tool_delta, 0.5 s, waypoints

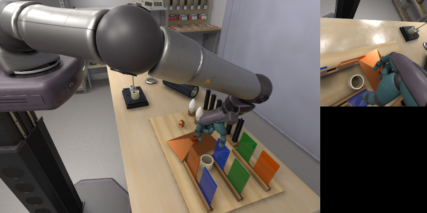R 175 440 435, 14 99 -9, -81 17 56, 40, tips 15 9 124, 15 84 125, 6 43 74, -10 40 66, -22 39 60. Base. Camera 578, 0 56 83, 100 -1 0

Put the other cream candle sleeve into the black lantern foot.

R507512595500499496501t500500500i500500500m500500499l500500500 B500500500
